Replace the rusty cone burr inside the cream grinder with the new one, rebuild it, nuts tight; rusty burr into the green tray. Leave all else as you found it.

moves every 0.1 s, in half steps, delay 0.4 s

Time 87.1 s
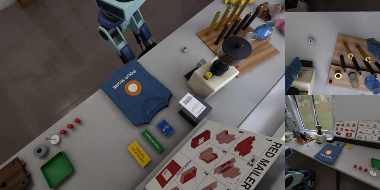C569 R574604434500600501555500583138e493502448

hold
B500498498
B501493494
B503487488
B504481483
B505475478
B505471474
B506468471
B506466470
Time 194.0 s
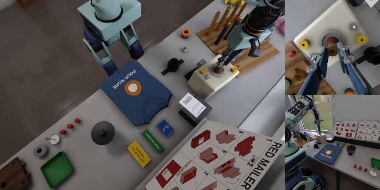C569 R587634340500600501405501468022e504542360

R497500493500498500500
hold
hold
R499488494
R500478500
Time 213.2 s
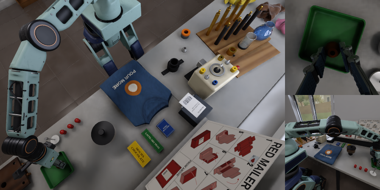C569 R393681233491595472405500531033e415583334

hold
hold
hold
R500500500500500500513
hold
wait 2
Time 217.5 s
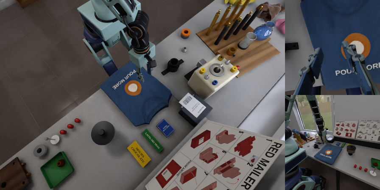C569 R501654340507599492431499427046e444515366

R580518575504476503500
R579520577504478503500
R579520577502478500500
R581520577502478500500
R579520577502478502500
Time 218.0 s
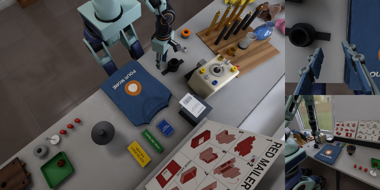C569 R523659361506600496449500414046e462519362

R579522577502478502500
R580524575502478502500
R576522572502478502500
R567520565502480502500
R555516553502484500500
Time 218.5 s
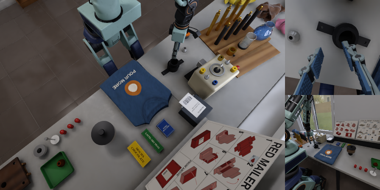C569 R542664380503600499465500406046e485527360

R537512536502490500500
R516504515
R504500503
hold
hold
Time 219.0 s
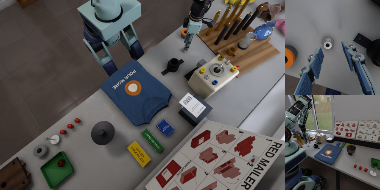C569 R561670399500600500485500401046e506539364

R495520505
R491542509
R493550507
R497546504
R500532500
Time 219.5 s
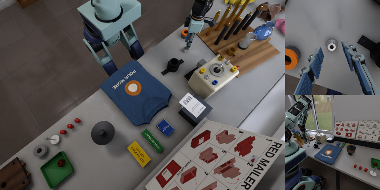C569 R562671400500600500486500401046e508541364

R500518498
hold
hold
R500500500
hold
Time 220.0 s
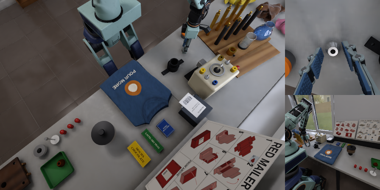C569 R561682401500600501486501401046e513547365

hold
R500504500
R500508500
R502508500
R502508500
R500500500
hold
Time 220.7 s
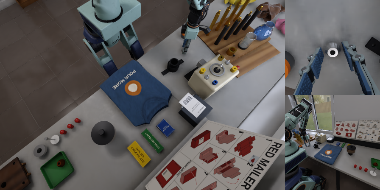C569 R561683401500600501486501401046e513547365

hold
hold
hold
hold
R500498500
R500496500
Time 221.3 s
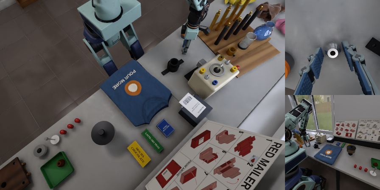C569 R561683401500600501486501401046e514548365

hold
R500498500500500500481
hold
hold
hold
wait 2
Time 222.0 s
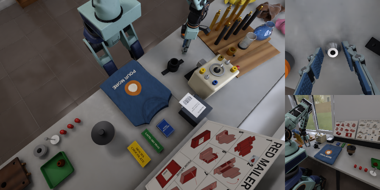C569 R561683401500600501486501401045e513547365

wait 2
R502498500
R502492498
R504468488498502498500
R508444477498506498500
R514426464500510500500
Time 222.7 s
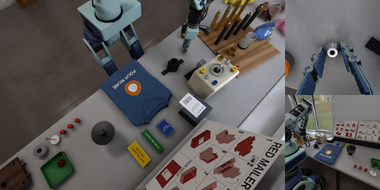C569 R561683401500600501486501401035e513547365

R517422452502512502500
R523418443500512502500
R523420441500512500500
R526424439500512500500
R524428437500512500500
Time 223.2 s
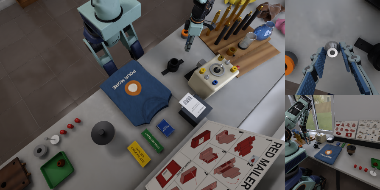C569 R564670395501600500480500402035e507541364

R526428433500512500500
R527430429500514500500
R529436428500514500500
R529440428500512500500e496508489
R530444424498512500500e504516486
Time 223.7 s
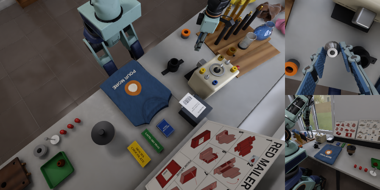C569 R570651381501600500470500404035e497535361

R533452418498512500500e512520490
R535464416500512500500
R533478420500512500500
R526496433498510500500
R520506450498506500500
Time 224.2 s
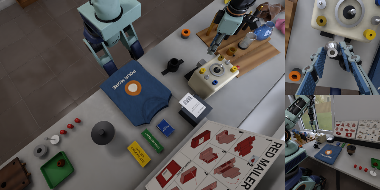C569 R579632358501600500458500409035e494535358

R510506473
hold
hold
hold
hold
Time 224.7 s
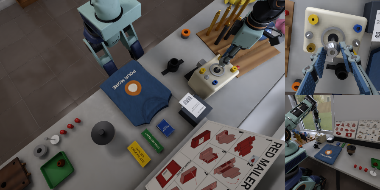C569 R587629341500600501451501413035e501544355

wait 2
R502502500
R502506500
R500508500
R500510500
R500510498
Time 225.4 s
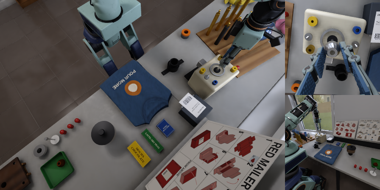C569 R587629340500600500451500413035e501544355

R500512500
R500512500
R500510500
R500510500
R500510500
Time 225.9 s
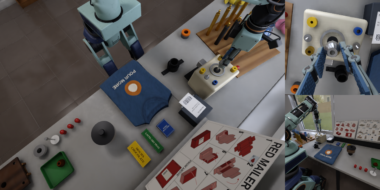C569 R587632340500600500451500413035e501545355

R500510500
R500510500
R500512500
R502512500
R502510500
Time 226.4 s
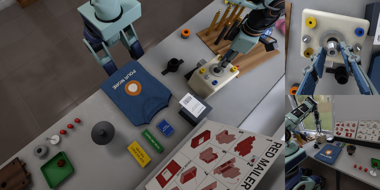C569 R587635340500600500451500413035e502546354

R502510500
R502512500
R502512500
R502512500
R502510500
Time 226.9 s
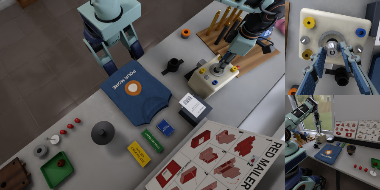C569 R587638340500600500451500413035e502548354

R502510500
R502512500
R502512498
R502512498
R502510500
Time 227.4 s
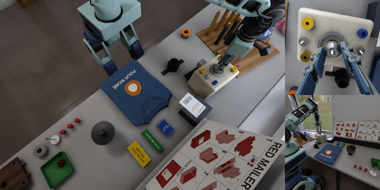C569 R587641340500600500451500413035e502549353

R502510500
R502510498
R502514498
R502516498498500500500
R502500500498500500500
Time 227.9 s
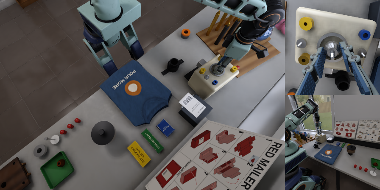C569 R587644340500600500451500413035e503550353

hold
hold
hold
hold
hold
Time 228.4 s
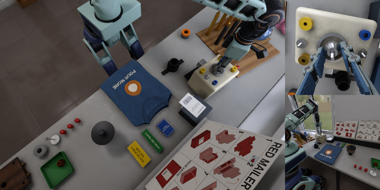C569 R587644340500600500451500413035e503550353

R502502498500500500511
hold
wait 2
R500492502
R500468500
R500444500
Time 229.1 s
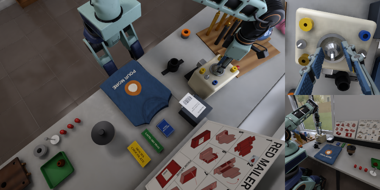C569 R587644340500600500451500413046e503550353

R498428500
R494436489500502500500
R486456461
R477486440500504500486
R476510434500504500500
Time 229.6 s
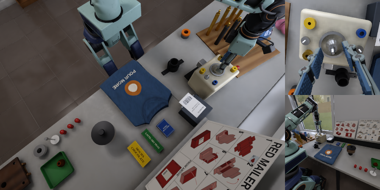C569 R587636340500600500451500413046e502547354

R479522442500504500500
R485522455
R488516470
R494506487
hold
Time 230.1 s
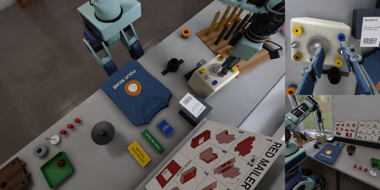C569 R583630328501600500448500414034e499546353

hold
R502536500
R502566500
R502562500
R502534500
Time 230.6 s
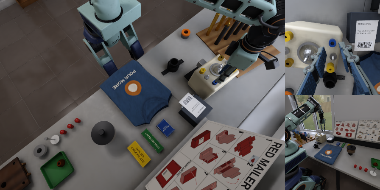C569 R581633322501600500448500415032e498548350

R500516500
R500510500
hold
hold
R500498500500500500483
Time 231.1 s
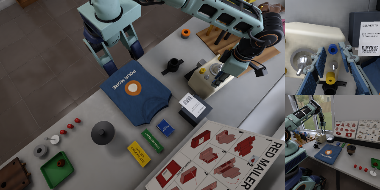C569 R581644323501600500448500415032e499552349

hold
R500500500
hold
hold
hold
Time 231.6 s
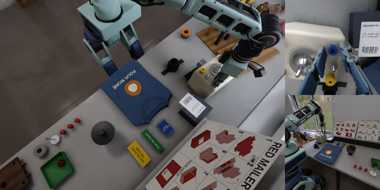C569 R581645323501600500448500415026e499553348

R500498500500500500494
R500492500
R501470504
R502446510e497480508
R508434526e500474514
R514438541e505474519
R522454556
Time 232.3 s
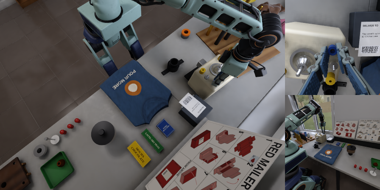C569 R581644323501600500448500415019e499552348

R523476562
R520494556
R516504543
R509504522
R503502507
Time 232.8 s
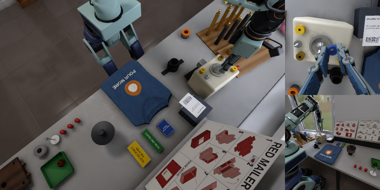C569 R585629333501600499448500415019e499545353

hold
hold
hold
hold
hold
R500502500
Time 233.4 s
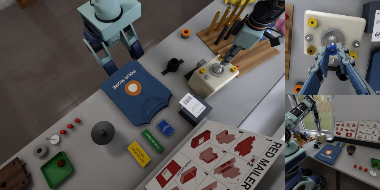C569 R587629340501600500448500415019e501544356

R500506498
R501510496
R500510498
R500510500
R500510500
R500510500
R500510500
R500510500
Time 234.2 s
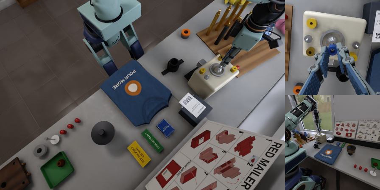C569 R587631340501600500448500415019e501545355

R500510500
R500510500
R500510498
R500510498
R500512500
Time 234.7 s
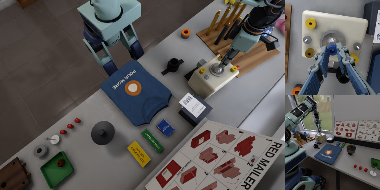C569 R587634340501600500448500415019e502545355

R500510500
R500510500
R500510500
R500510500
R500510500
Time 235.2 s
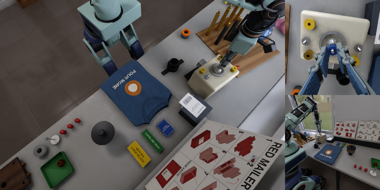C569 R587637340501600500448500415019e502546355

R500516500
R500502500
hold
hold
hold
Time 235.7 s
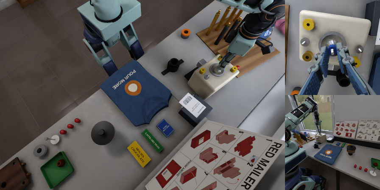C569 R587638340501600499448500415019e502547354

hold
hold
R500502500500500500513
hold
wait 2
R500494500
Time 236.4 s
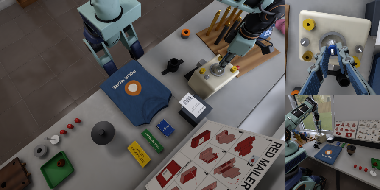C569 R587638340501600500448500415019e502547354

R500468500
R501440504
R510446526500500502500
R520472552
R528500565
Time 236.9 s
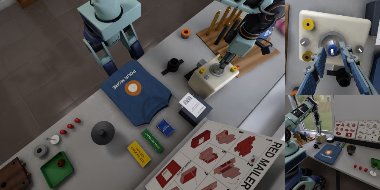C569 R587638340501600500448500415032e502547354

R525518562
R521524550
R517520537
R509512522
hold
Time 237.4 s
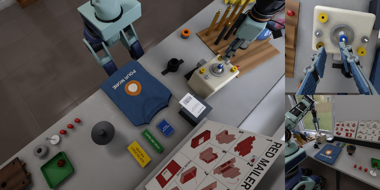C569 R591629349500600499448499415032e505543360

hold
hold
R499534494
R500566490
R499562492
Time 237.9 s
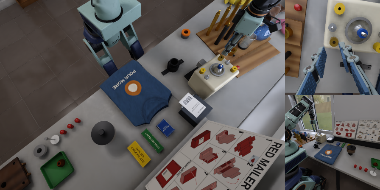C569 R594633358500600499448499415032e508544362

R500534498
R500516500
R500510500
hold
hold
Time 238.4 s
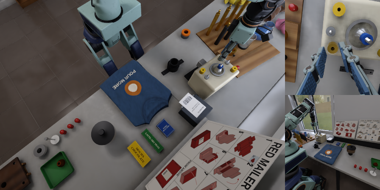C569 R594643356499600500448500415032e510548361

R500498500500500500478
hold
R500500500
hold
hold
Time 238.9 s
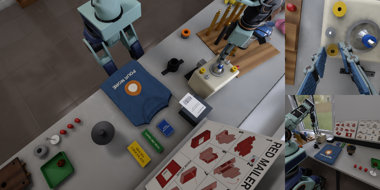C569 R594645356500600500448499415032e510549360

hold
hold
hold
R500498500
R500490500
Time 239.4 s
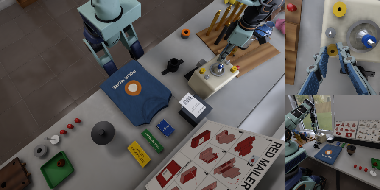C569 R594645356500600500448500415022e510549360

R498470498500496500500
R497448493502492498500
R491434480502488500500
R485434465500486500500e477486488
R479456452500486500500e474494482
R473476439500486500500
R476494446500488502500
